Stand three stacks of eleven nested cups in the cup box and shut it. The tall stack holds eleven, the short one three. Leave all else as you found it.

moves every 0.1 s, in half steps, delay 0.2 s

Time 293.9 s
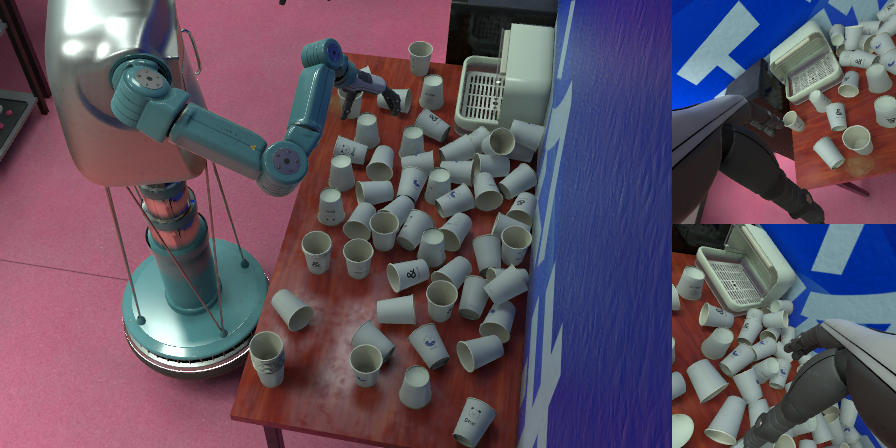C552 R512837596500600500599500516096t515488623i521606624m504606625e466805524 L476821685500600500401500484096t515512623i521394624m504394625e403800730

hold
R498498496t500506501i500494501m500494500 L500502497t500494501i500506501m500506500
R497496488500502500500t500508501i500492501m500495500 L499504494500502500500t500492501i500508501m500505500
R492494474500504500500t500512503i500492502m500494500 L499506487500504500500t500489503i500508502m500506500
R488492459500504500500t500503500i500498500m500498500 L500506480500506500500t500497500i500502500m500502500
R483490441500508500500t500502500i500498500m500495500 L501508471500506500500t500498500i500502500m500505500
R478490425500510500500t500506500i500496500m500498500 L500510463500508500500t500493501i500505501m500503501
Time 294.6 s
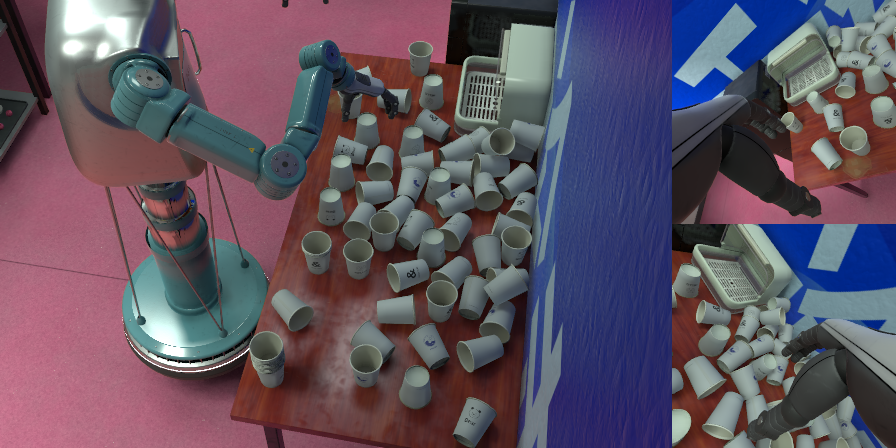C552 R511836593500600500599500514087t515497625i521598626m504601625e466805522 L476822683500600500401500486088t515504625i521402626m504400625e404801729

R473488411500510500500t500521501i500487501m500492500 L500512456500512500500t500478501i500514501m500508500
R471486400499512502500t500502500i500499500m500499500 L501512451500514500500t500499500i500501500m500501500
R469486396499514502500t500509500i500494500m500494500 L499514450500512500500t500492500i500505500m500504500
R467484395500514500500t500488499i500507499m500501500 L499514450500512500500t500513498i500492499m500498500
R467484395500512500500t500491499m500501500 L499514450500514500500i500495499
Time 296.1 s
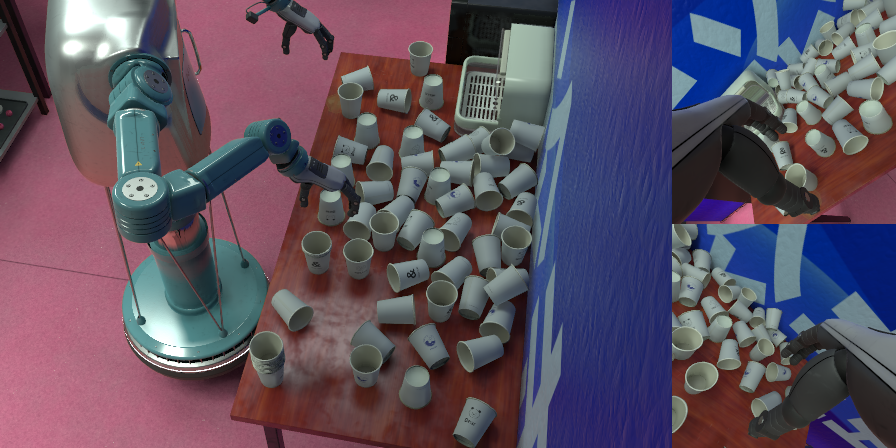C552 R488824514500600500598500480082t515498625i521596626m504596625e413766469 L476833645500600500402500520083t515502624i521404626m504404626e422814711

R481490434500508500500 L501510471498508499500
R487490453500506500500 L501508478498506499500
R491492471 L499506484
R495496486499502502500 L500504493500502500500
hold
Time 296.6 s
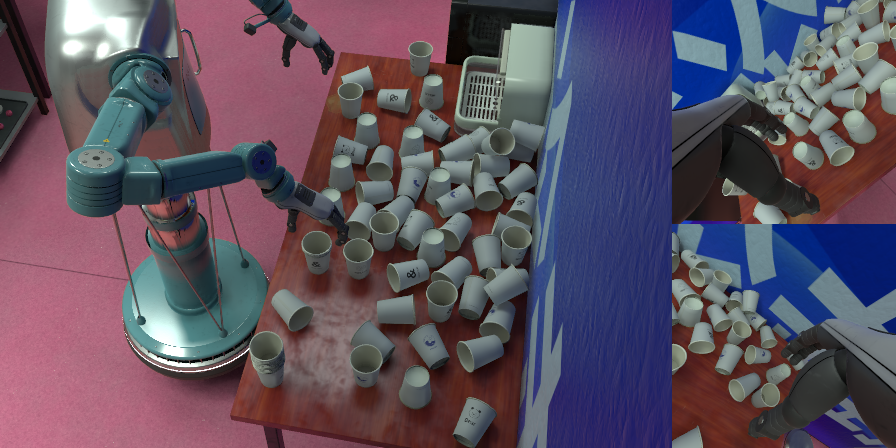C552 R483821496500600501596500473082t515498625i521596626m504596625e397751471 L476835636500600500404500527083t515502624i521404626m504404626e426817705

R501500498
hold
L500500500
B501499497
B505498488
B510496476
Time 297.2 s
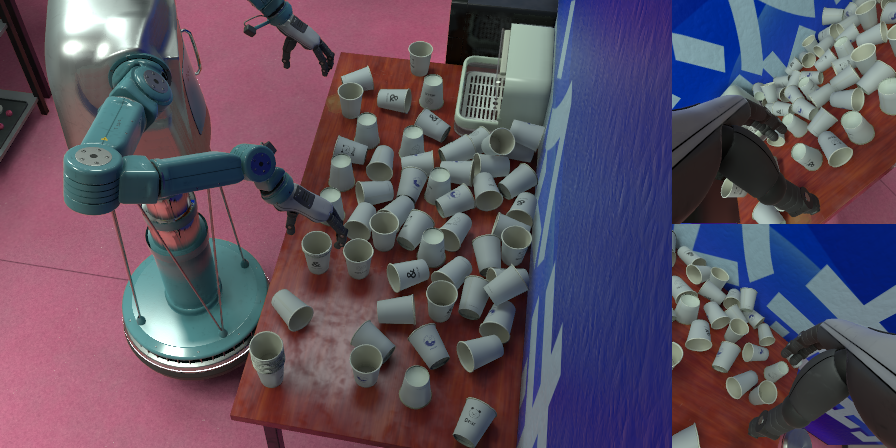C552 R482821495500600500596500472082t515498625i521596626m504596625e396750471 L476836636500600500404500528083t515502624i521404626m504404626e426817704

B515494464
B519492453
B523490444
B526489437
B528488432
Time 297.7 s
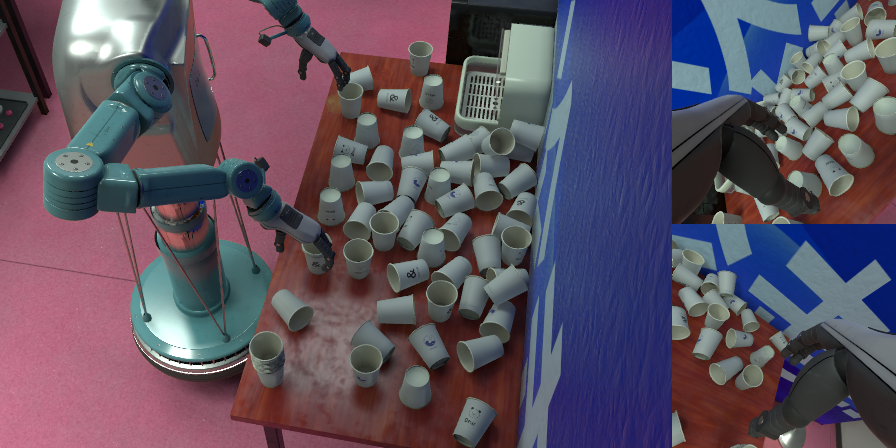C552 R476821481500600500592500460082t515498625i521596626m504596625e388750469 L487836621500600500408500540083t515502624i521404626m504404626e443817697

B529487427
B530486425
B530486425
B529486427
B528487431
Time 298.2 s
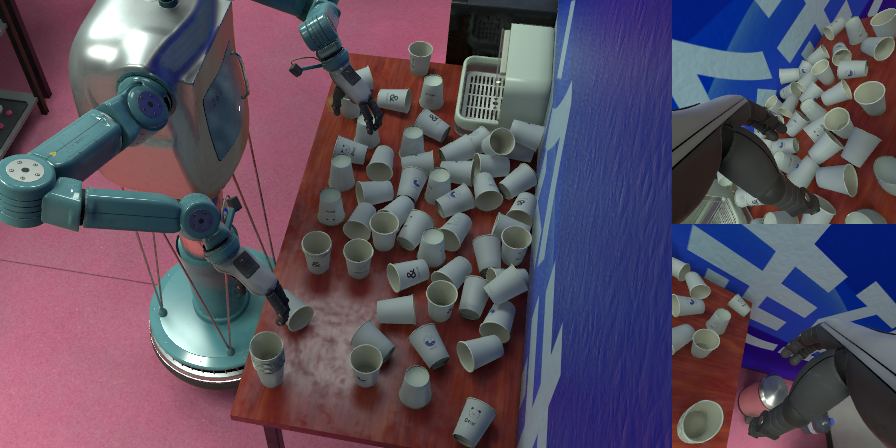C552 R456821453500600500577500437082t515498625i521596626m504596625e369750466 L505836585500600500423500563083t515502624i521404626m504404626e483817671

B526489436
B523490443
B519491453
B515494463
B510496474
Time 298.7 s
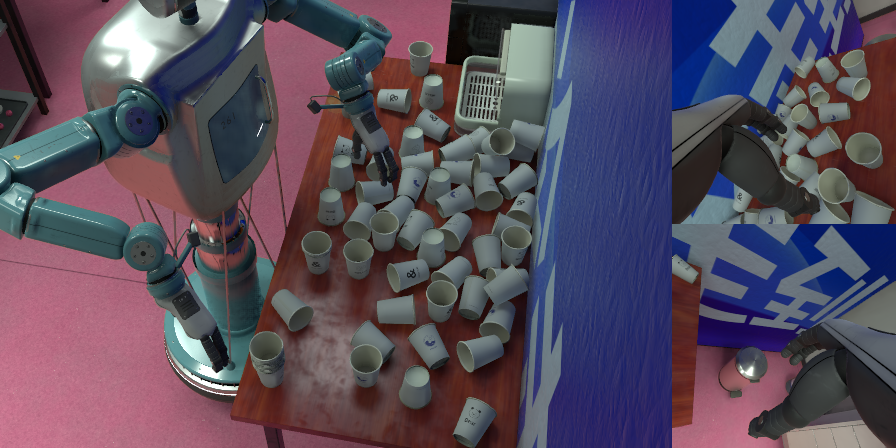C552 R432821434500600500559500420082t515498625i521596626m504596625e350750468 L512836549500600500441500580083t515502624i521404626m504404626e513817637

B505498486
hold
hold
hold
hold
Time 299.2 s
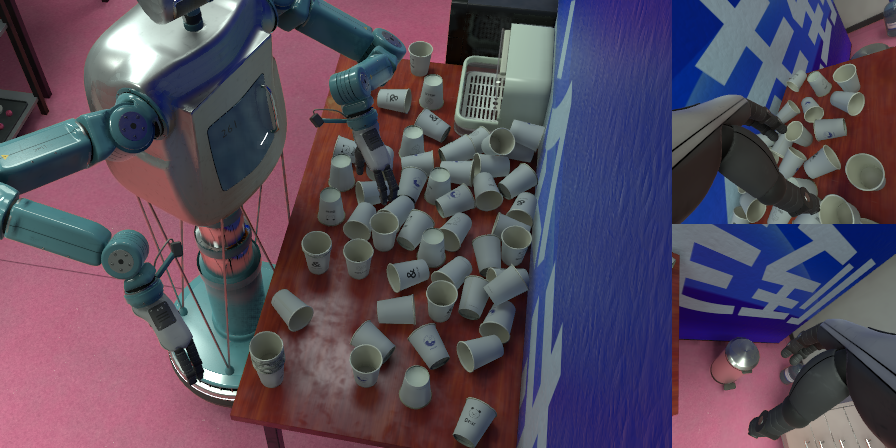C552 R424821430500600500554500416082t515498625i521596626m504596625e344750469 L512836540500600500446500584083t515502624i521404626m504404626e521817624

hold
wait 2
R500504500 L500504500
R500516500e507498500 L500516500e494526495
R501532498e515502503 L500532500e490554490
R501546498e518510503 L501546498e490568490
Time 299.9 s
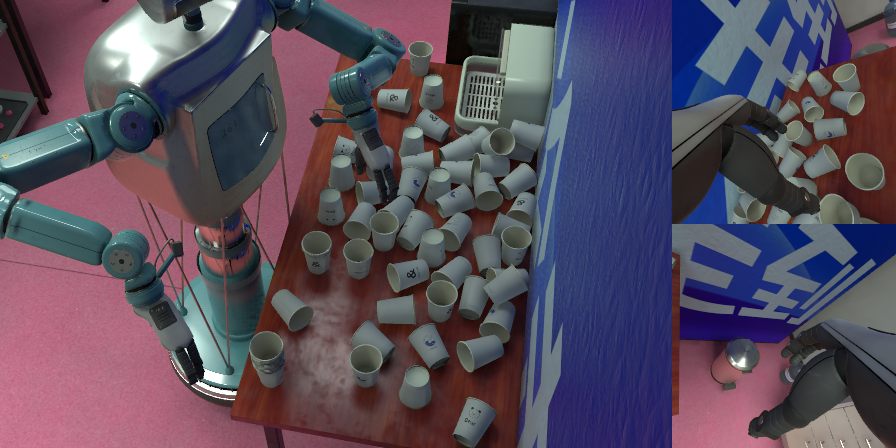C552 R425822430500600500554500416082t515498625i521596626m504596625e344750469 L513836540500600500446500584083t515502624i521404626m504404626e520818624

R503554500e517518500 L501554498e487568493
R500550500e514522501 L500550500500500500500e491562496
R499542502e510524503 L499544502e495558494
R499540502e511524505 L500540500e497556490
R500544500e512524504 L500542500e495558489
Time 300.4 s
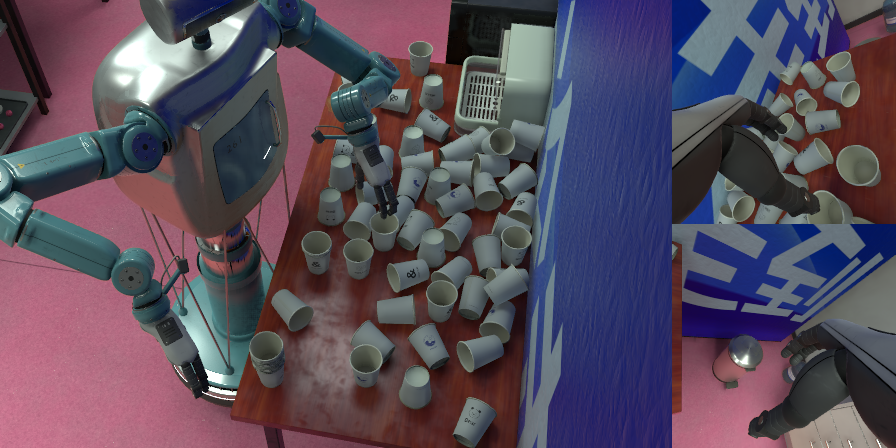C552 R425834430500600500554500416082t515498625i521596626m504596625e348754469 L513849540500600500446500584083t515502624i521404626m504404626e517834623

R498538499e513520507 L500536500e495558486
R499522502e511510513 L498522499e498550482
Re507500510 Le498528486
hold
L500498500
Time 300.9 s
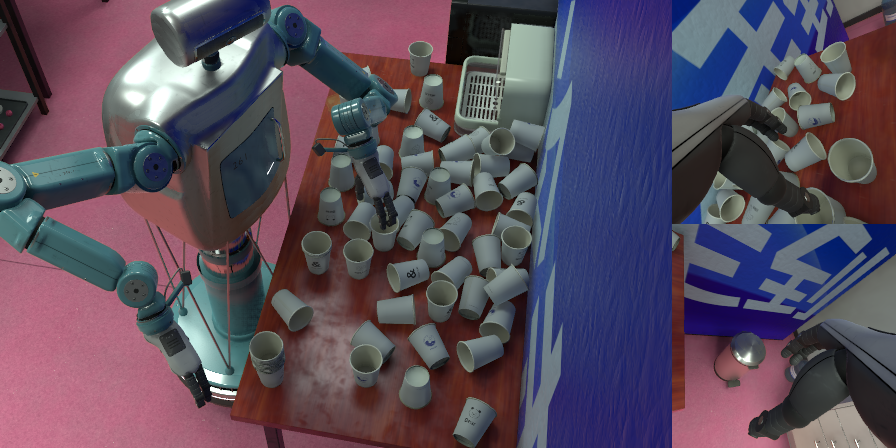C552 R425843430500600500554500416082t515498625i521596626m504596625e351759472 L513858540500600500446500584083t515502624i521404626m504404626e516849620

R498502499
L500502500
R503502500t500498500i500502500m500502500 L500504500t500499500
R509506504501498498500 L502506497500502500500
R520510507 L504510491500504500500
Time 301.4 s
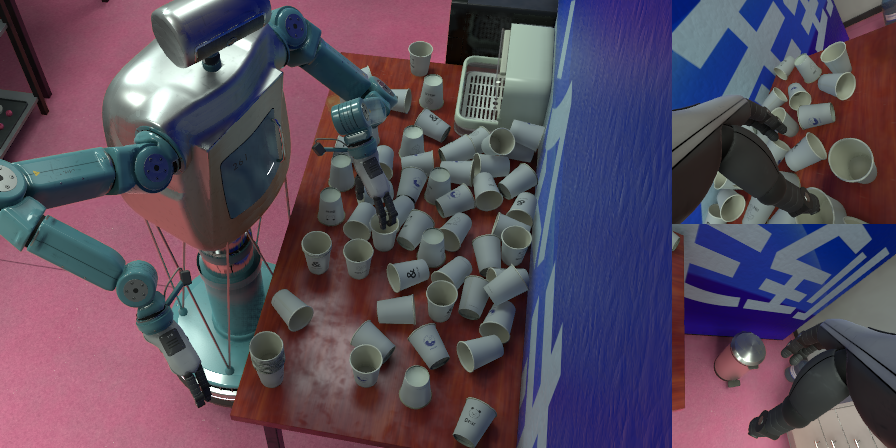C552 R424843430500600500554500416082t515498625i521596626m504596625e351759472 L513858540500600500446500584083t515502624i521404626m504404626e516850619

R533514512504496498500 L507514483500508500500
R547518517506492495500 L510518475499512502500
R562522523507490493500 L516522467499516502500
R577524526509490491500 L518524461499518502500m500501500
R587528530510488490500 L520524455499522502500
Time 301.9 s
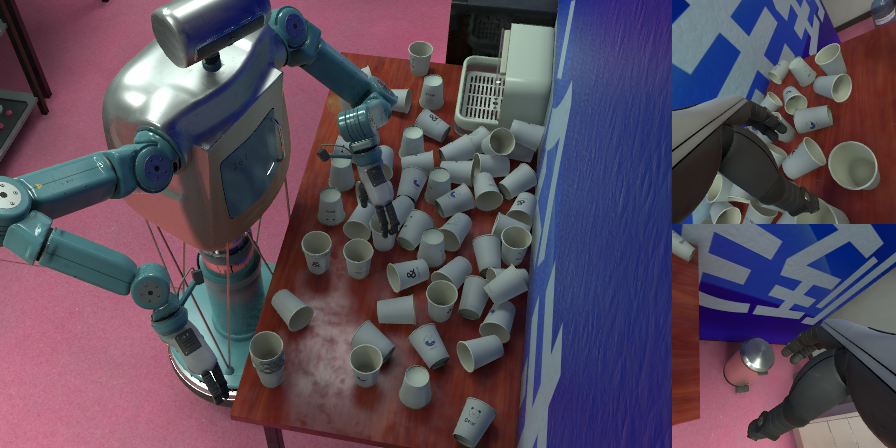C552 R433846433503600504558502418086t515496625i521598626m504597625e353764467 L514861536499600500452500588082t515501624i521404626m504404626e516850619

R593530532510486490500 L521526454499524504500
R594530533510486490500 L521528454499522504500
R594532533511486488500 L521528454498522503500
R594534533511486488500 L521528454499522502500
R596538535510486490500 L522528452499522502500
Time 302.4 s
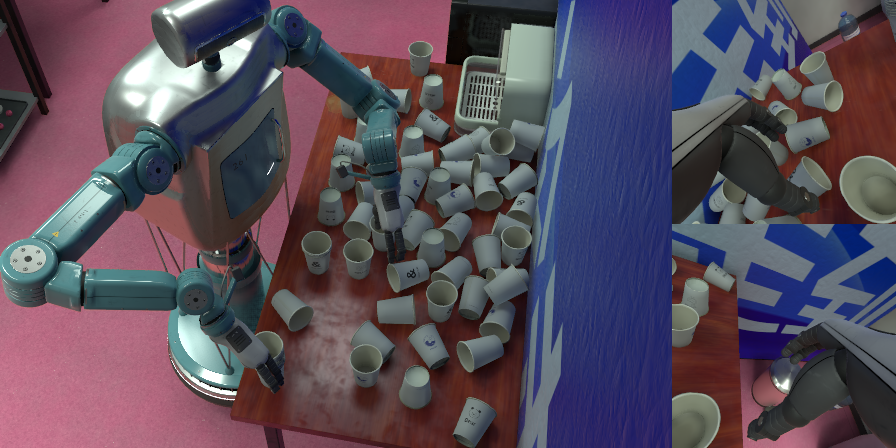C552 R457854442510598514567504426086t515496625i521598626m504597625e362788452 L520868523496600500471499596082t515501624i521404626m504405626e517848614

R596540535510486490500 L522528452498524503500
R596542535511486488500e578592502 L521528454498524503500
R596542535511486488500 L521526454498522503500
R593544532508486489500 L521526454499522502500
R587546530508488489500 L519524457497520500500
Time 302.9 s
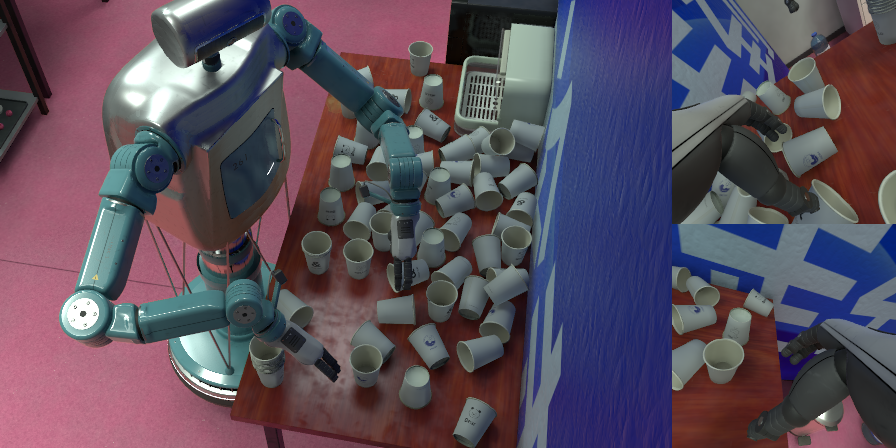C552 R483864452517595526577504436086t515496625i521598626m504597625e381820449 L526876511494600500493499600082t515501624i521404626m504405626e519845605

R576544528509490491500 L517522463497518500500
R561538522507492493500 L514520471499514502500
R545534516505494494500 L512516477499510502500
R529528511504496495500 L506514485500506500500
R515520506 L504508491500504500500
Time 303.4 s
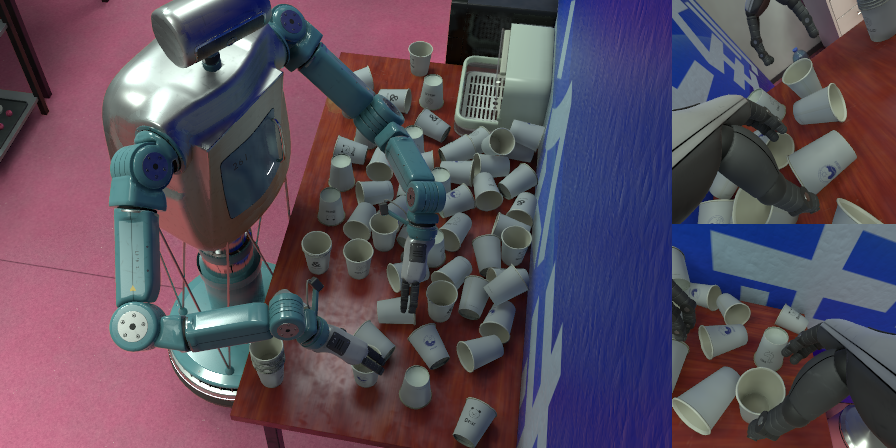C552 R503875459520591535583503444086t515496625i521598626m504597625e399834453 L530882501492600500509500600082t515501624i521404626m504405626e518841593

R506510502
hold
L499502502
hold
R500504500t500503500i500496500m500496500 L500508500t500496500i500504500m500504500
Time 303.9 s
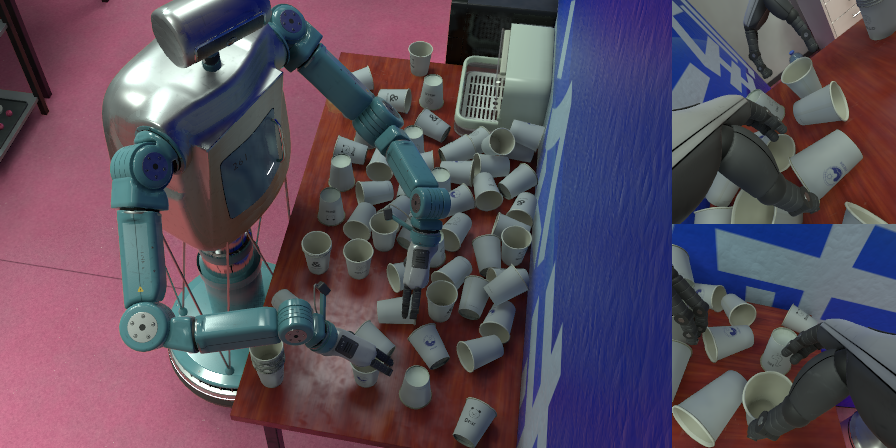C552 R507879461521591536584502445086t515496625i521598626m504597625e403837455 L531883499492600500512501599082t515501624i521404626m504405626e518839590

R497518500t500504500m500495500 L497524500t500495500m500505500
R494530501i500496500m500495500 L494542501500502500500t500495500i500504500
R496536502t500504500i500496500m500496500 L496550499t500496500i500504500m500504500
R496534502t500501500i500499500m500499500 L497546500i500502500m500501500
R499526502t500502500i500499500m500499500 L497536500t500499500m500501500
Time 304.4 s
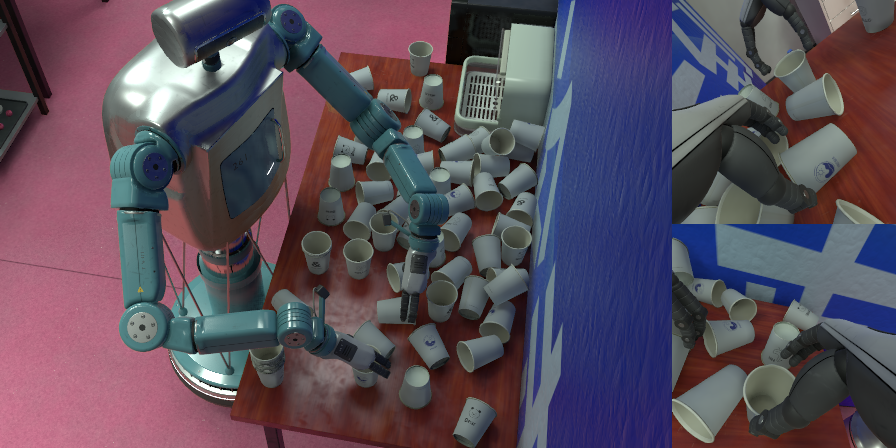C552 R506883461522591536584502445078t515500625i521593626m504593625e402838455 L530890499492600500512501599073t515497624i521408626m504410626e516841590

R500516500i500499500 L500524500t500498500i500501500m500501500
Rt500502500m500499500 Lt500497500
Rt500499500i500500499 Lt500499500i500500499
Rt500501500i500499500 L500500500t500501500i500501500
Rt500502500i500499500m500499500
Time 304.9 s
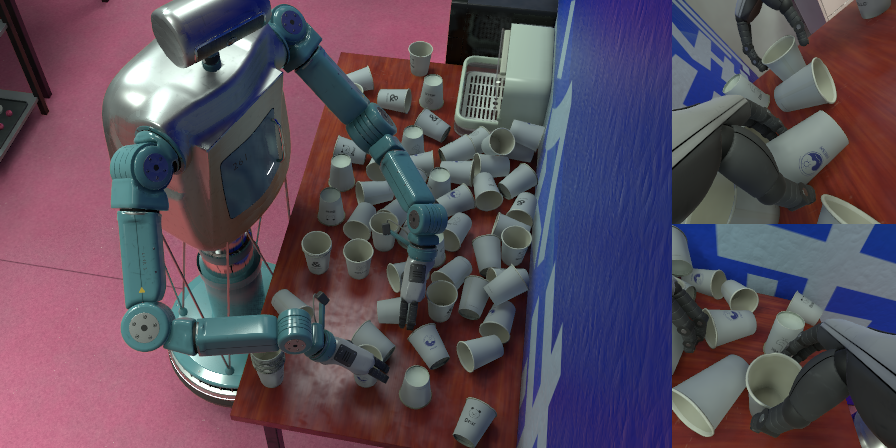C552 R506888461521591536584502445073t515503625i521591625m504591625e402840457 L530896499492600500512501599067t516493624i521411625m504412626e514843589

R500500500t500503500i500495500m500496500 Lt500496500i500505501m500504500
R500502500498498499500t500508500i500495500m500495500 L500502500i500505500m500505500
Rt500509500i500495500m500495500 Lm500505500
R497502500500500500500t500503500i500494500m500495500 Lt500496500i500504500m500504500
Rt500498500i500499500m500495500 Lt500498500i500501500m500501500
R500500500t500500499i500498500m500500499 Lt500497500
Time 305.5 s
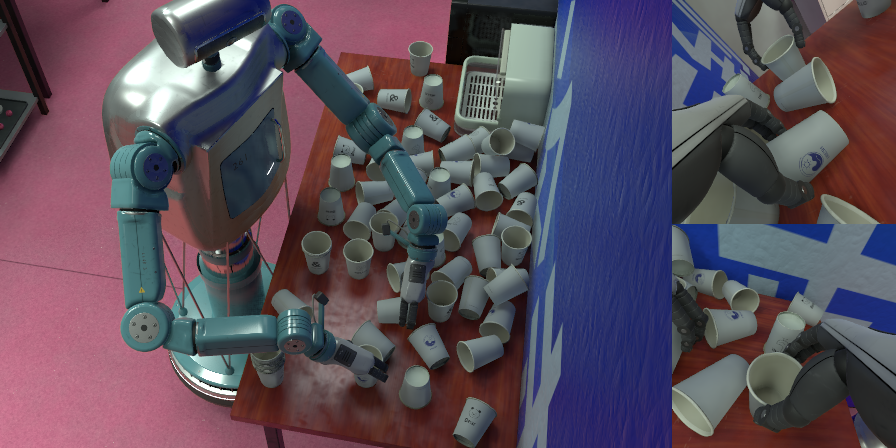C552 R506888461522591536584501446061t515510625i521586625m504586625e402840457 L530897499492600500512501599060t516491624i521416625m504416626e514843589

Rt500502500m500502500
R500496500t500503500i500498500m500501500 L500494500i500501500
R500488500t500503500i500497500m500499500 L500478500t500497500i500502500m500501500
R500478500 L502460501
R500470500 L500446503
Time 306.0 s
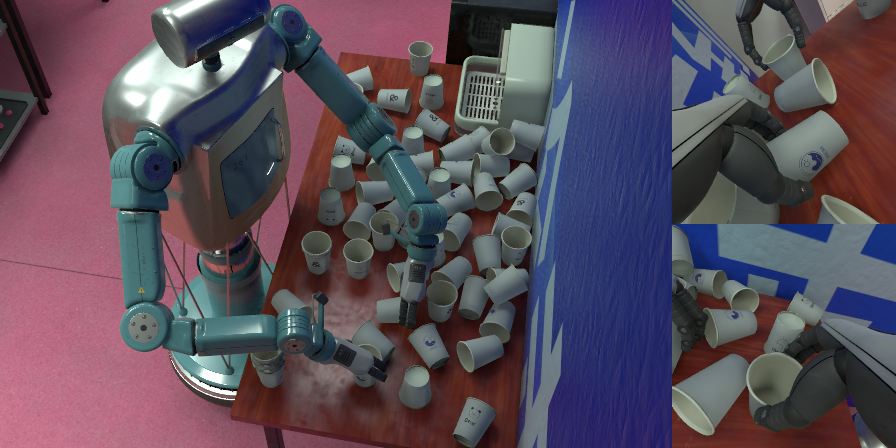C552 R506888461522591536584502446061t515509624i521584625m504585625e401840457 L530896499492600500512501599059t516490624i521416625m504416626e514843589

R502464504500498500500i500497500m500499500 L500436507497500498500
R505460511500496500500t500503500 L502430521495502494500
R509456519500494500500 L502430538493504490500
R512454528500492500500 L502434556489506487500
R516454536500490500500 L502438573487506483500
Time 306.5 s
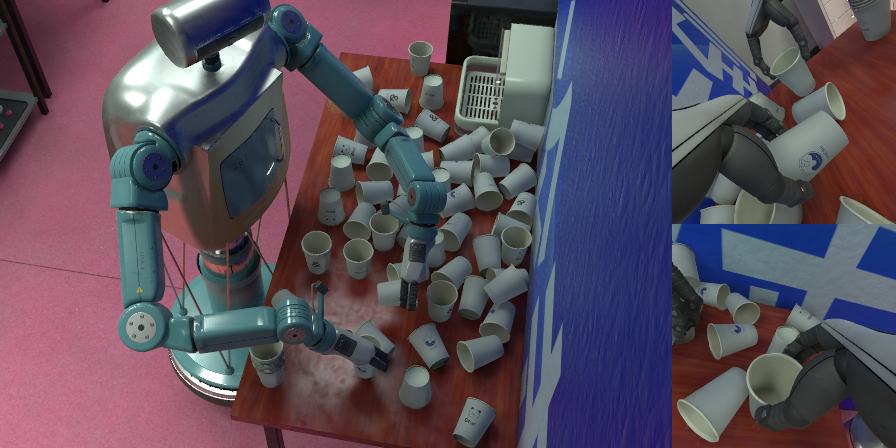C552 R506879463521591536585501447059t515509624i521584625m504583625e402837455 L530880502495600497513503599059t516490624i521416625m504416626e518841594

R517458544500488500500 L501444592484508478500
R520460551500486500500 L500452603482510474500
R517462554500484500500 L498458609481512472500
R516466553500484500500 L496462611483512473500
R515472555502484501500 L494468611484512474500
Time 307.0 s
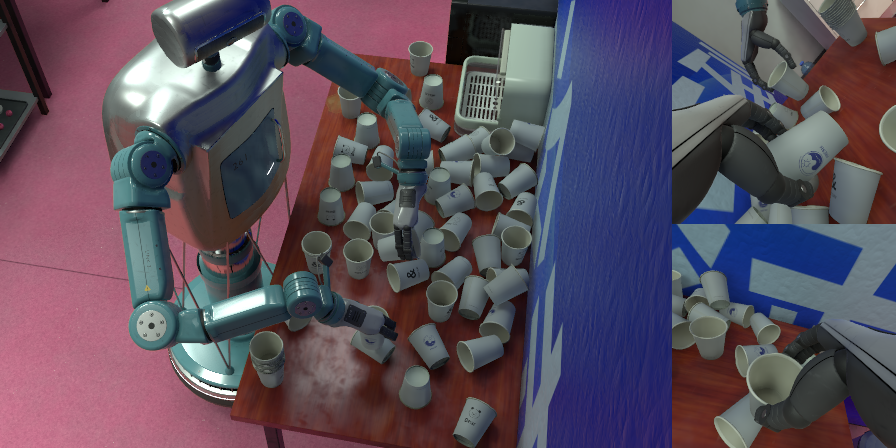C552 R510867474517591538590501457058t515510624i521583625m504583625e408835454 L531864525515597482522514597058t516490624i521416625m504416626e522843619

R513476557502484501500 L492472610485512472500t500497500m500502500
R509478556500484500500 L491478612485512472500
R507480555501484498500 L489480608486512475500
R504486550500486500500e523508512 L490484596488512476500e463378626
R503488544500488500500 L490488586491510479500e471342602
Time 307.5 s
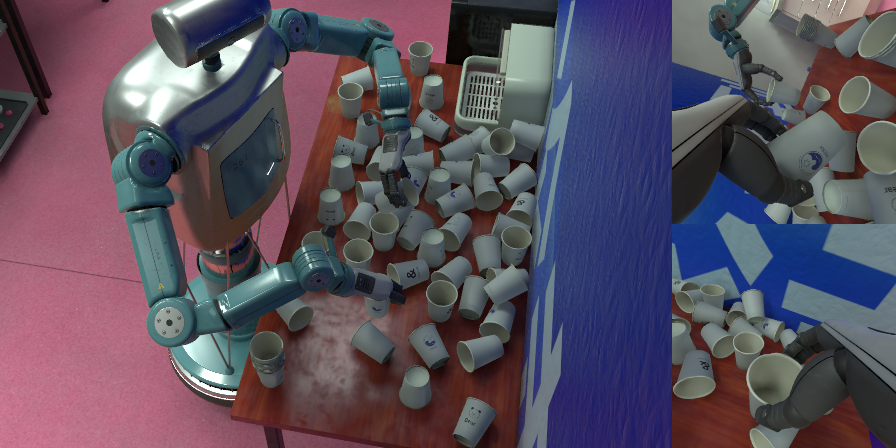C552 R513860489511591541596502471058t515510624i521583625m504583625e416834455 L530856554536587466536520591058t516489624i521416625m504417626e516834657

R502492538500490500500 L491490575491508481500
R500494534500490500500 L492492563493510483500
R499496532500490500500 L491492557493510485500
R499496532500490500500 L489492563495508486500
R495494541500490500500 L483492582493510483500
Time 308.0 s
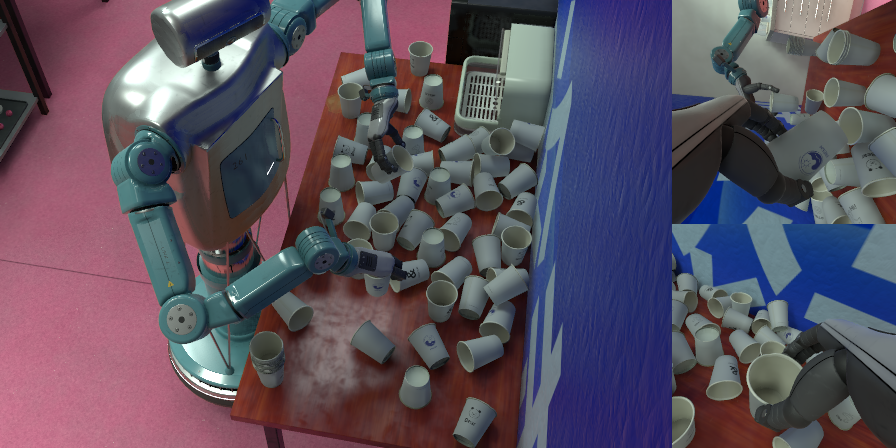C552 R514858500507591541598501481058t515510624i521583625m504583625e421836458 L527853574548576455549520585057t516489624i521417625m504417626e509794680

R493494551500486500500 L480494599491512479500e435406512
R492496556500484500500 L479496608489514477500
R490500555500484500500 L480498609490514476500
R487502555500484500500 L478500610492514477500
R485504555500484500500 L476502608492516477500
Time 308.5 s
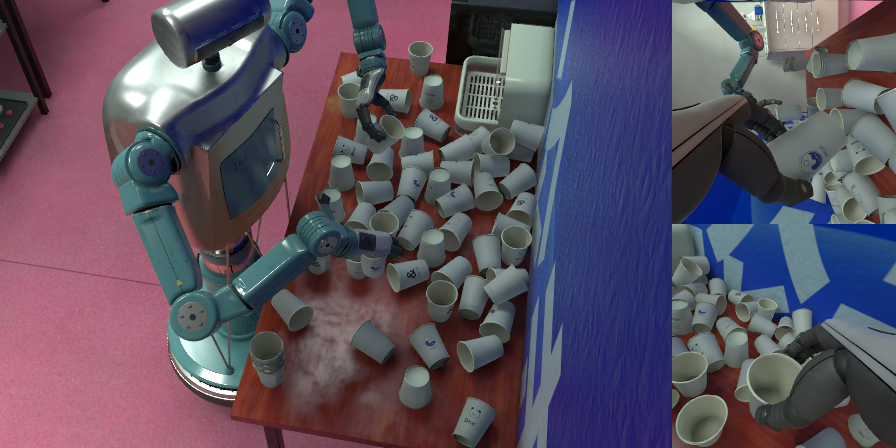C552 R512857512502591542600501493058t515510624i521583625m504583625e426837460 L523850598555562444561517578057t516489624i521417625m504417626e495768683

R483508554500484500500 L474504607492516477500e490478493
R483512552502486501500 L474506607494516478500
R483518544502488501500 L473508606494516478500
R486520537500490500500 L472510608494516478500
R487522528500492500500 L472514608494518478500
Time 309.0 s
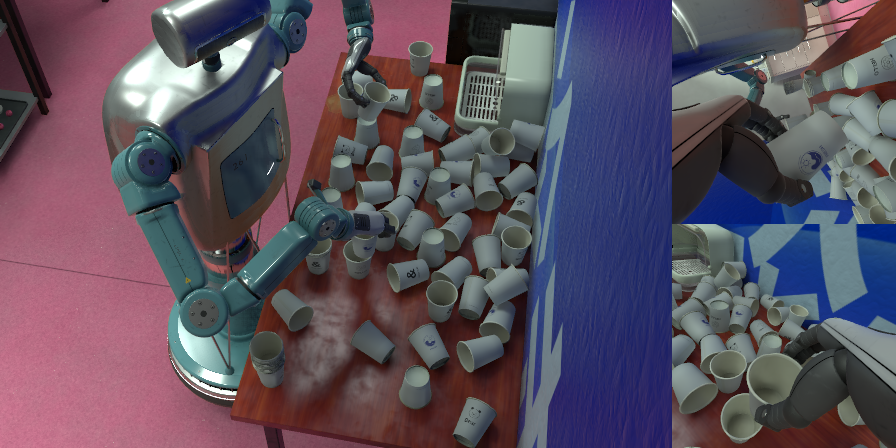C552 R507859527496591542600502507058t515510624i521583625m504583625e429839463 L516849626558545432574508567057t516489624i521417625m504417626e488759682

R490522520500494500500 L471516605494518478500
R495520511 L472520603494518481500
R499516504 L473524599494516481500
L477528587494514484500
R500502500 L479534574496514485500
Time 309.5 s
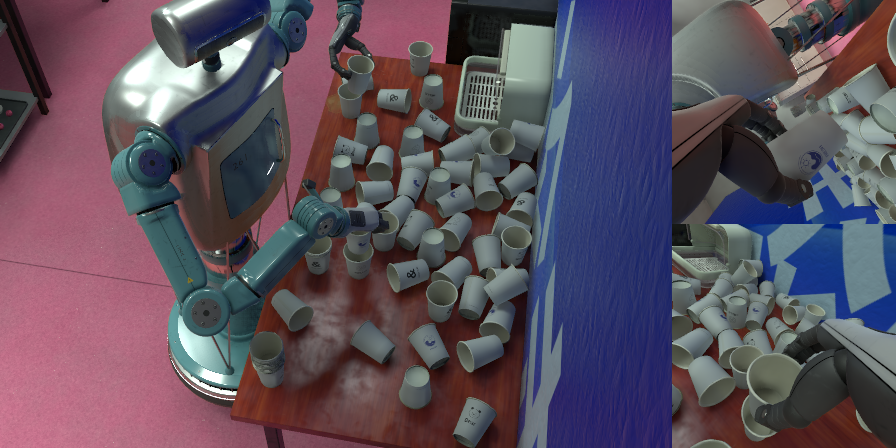C552 R504864532494591541599501513058t515510624i521583625m504583625e429842466 L507852654553529420584497555057t516489624i521417625m504417626e488766685

L485540555498510489500
L490546537499508492500
L495552521
L499554509
L500536503
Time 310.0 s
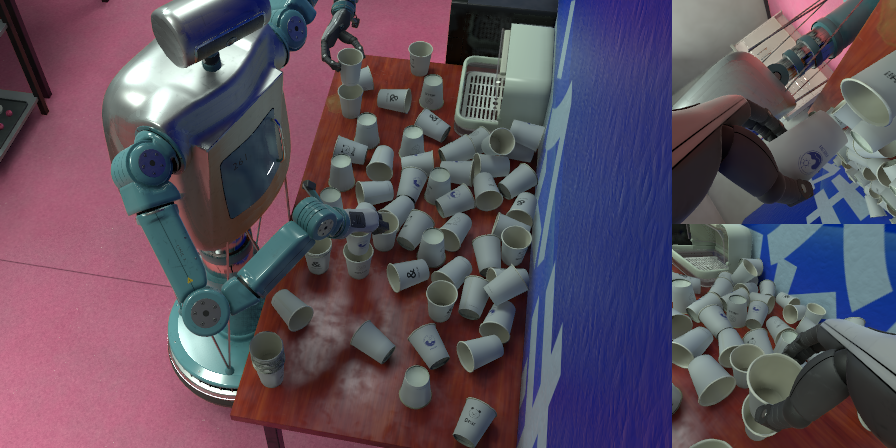C552 R504865532493591541599501512058t515510624i521583625m504583625e428842466 L502861669548521414588490546057t516489624i521417625m504417626e494782688

L500514500
hold
hold
R500514500 L502512501
R500530500t501503500i500497500m500499500 L502526501
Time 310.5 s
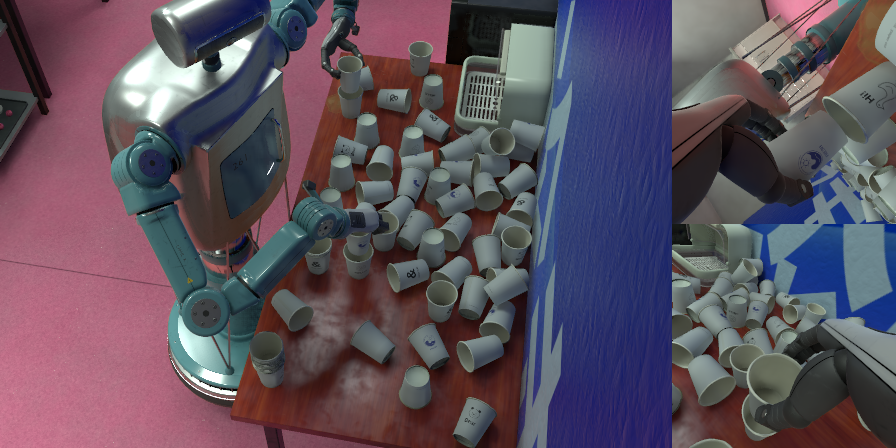C552 R504865532493591541599501512058t515510624i521583625m504583625e428842466 L502867670548521415588489546057t516489624i521417625m504417626e498790687

R500544500 L502538501
R498550499 L500544500
R498550499 L500544500
R501544498e486518512 L500538500
R500532500 L500528500
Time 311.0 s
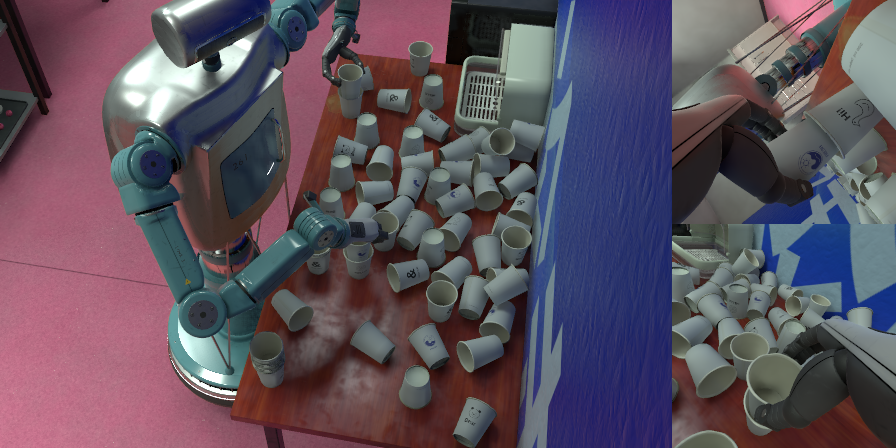C552 R504874532493591541599502513057t516510624i521583625m504582625e426845467 L502875670547521414588490546057t516489624i521417625m504417626e501799685

R500520500 L499518502e500520497
R500510500 L500510500e492508504
Le496500502
hold
hold
